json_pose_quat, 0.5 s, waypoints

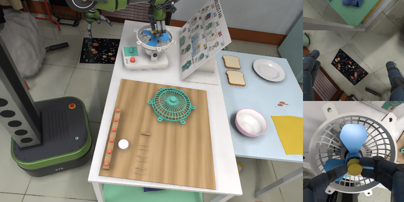R 626 -68 963, -1 -4 -100, 8 -100 4, 21, tips 0 -19 129, 12 18 130, -12 19 130. L 420 307 749, 37 11 -92, -89 -25 -39, 126, tips 0 75 145, 12 -74 147, -12 -74 147. Base. Camera 258 -885 1578, 28 55 -79, 94 -32 11
{"right": {"position": [0.626, -0.068, 0.963], "rotation": [0.021, 0.999, 0.038, -0.004], "gripper": 0.021, "thumb": [0.000, -0.019, 0.129], "index": [0.012, 0.018, 0.130], "middle": [-0.012, 0.019, 0.130]}, "left": {"position": [0.420, 0.307, 0.749], "rotation": [0.157, -0.781, 0.593, -0.118], "gripper": 0.126, "thumb": [0.000, 0.075, 0.145], "index": [0.012, -0.074, 0.147], "middle": [-0.012, -0.074, 0.147]}, "base": [0.000, 0.000, 0.000]}

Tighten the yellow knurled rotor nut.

{"right": {"position": [0.627, -0.068, 0.962], "rotation": [0.015, 0.971, -0.239, -0.005], "gripper": 0.006, "thumb": [0.000, -0.017, 0.129], "index": [0.012, 0.017, 0.130], "middle": [-0.012, 0.016, 0.129]}, "left": {"rotation": [0.158, -0.781, 0.593, -0.117]}}
